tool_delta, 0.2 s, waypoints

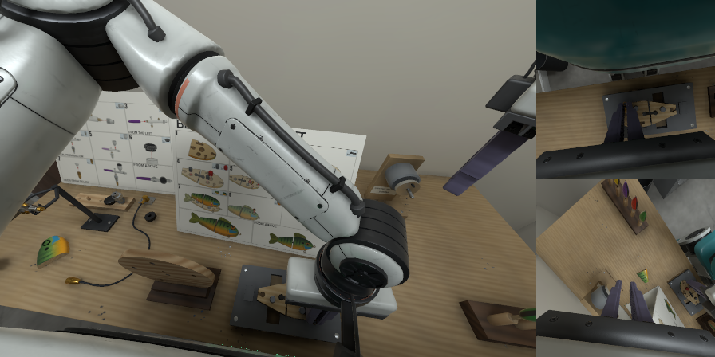R 333 230 211, 0 100 -1, -80 0 -60, 19. L 88 418 49, -1 100 -10, -99 0 13, 7. Base. Head 7 46. Camera 457, 0 72 69, 100 0 0

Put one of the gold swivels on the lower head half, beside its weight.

R500500500500500499500 L502500501500492500493 B500500500 E499500
